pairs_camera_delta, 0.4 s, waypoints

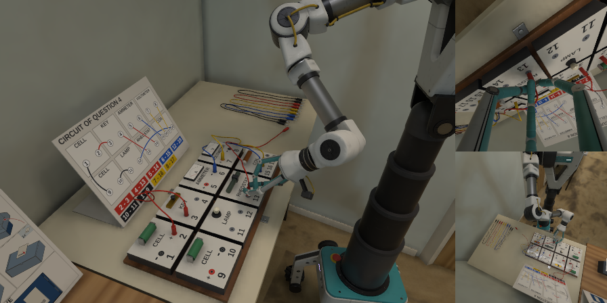R 65 96 918, -64 36 68, -77 -37 -53, 18, tips 0 -1 198, 21 12 200, 18 -10 178. Base. Camera 711, 0 -80 -60

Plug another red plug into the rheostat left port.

position x=+2 y=+1 z=-1 grip=-5 thumb thumb_x=+0 thumb_y=+0 thumb_z=+0 index index_x=-8 index_y=-5 index_z=-2 middle middle_x=+0 middle_y=+0 middle_z=+0 | base forward=+0 left=+0 turn_left=+0.0
